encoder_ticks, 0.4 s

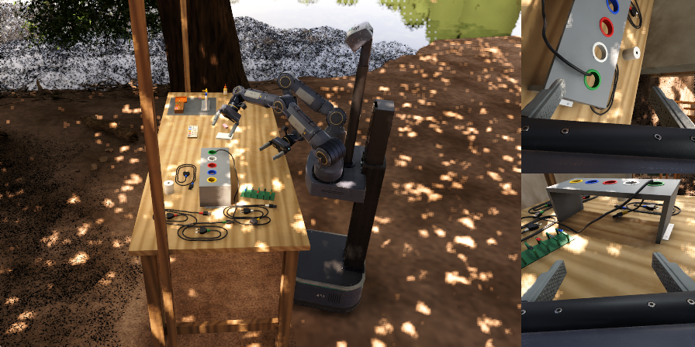R joints -4 60 -12 138 136 80 -21, 402 -28 97, 65 71 -26, 74 -67 0, 110. L joints -39 79 -22 29 -44 95 -18, 644 28 238, 25 72 -65, 66 37 66, 107. Torso joints 532. Base. Camera 59 1990 1246, 16 -83 -53, -98 -21 4
2007,2731,1916,3621,3598,2963,1807,110,1609,2943,1801,2378,1548,3130,1847,107,532,0,0,2048

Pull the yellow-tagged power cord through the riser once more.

2007,2731,1916,3621,3598,2963,1807,110,1603,2953,1800,2340,1548,3160,1831,107,532,0,0,2048
